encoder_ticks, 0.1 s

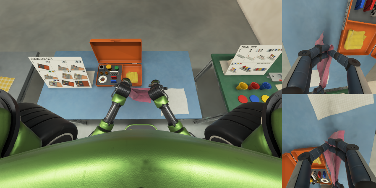R joints -29 -17 118 -31 -61 -139, 426 -100 167, 17 -1 -98, -98 12 -17, 0, tips 0 -7 143, 12 6 145, -12 5 145. L joints -25 -16 118 -23 -57 -149, 439 102 170, 17 -1 -99, 99 3 17, 0, tips 0 6 142, 12 -7 144, -12 -7 145. Torso joints 823. Base. Head 0 69. Camera 88 0 953, 36 0 -93, 0 -100 0
1717,1858,3390,1699,1354,471,0,0,-7,143,12,6,145,-12,5,145,1763,1868,3388,1786,1397,358,0,0,6,142,12,-7,144,-12,-7,145,823,0,0,2048,2048,2829

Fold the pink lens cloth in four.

1718,1860,3425,1700,1337,455,0,0,0,140,12,0,143,-12,0,142,1765,1871,3422,1792,1380,338,0,0,2,140,12,-3,142,-12,-2,143,823,0,0,2048,2048,2828
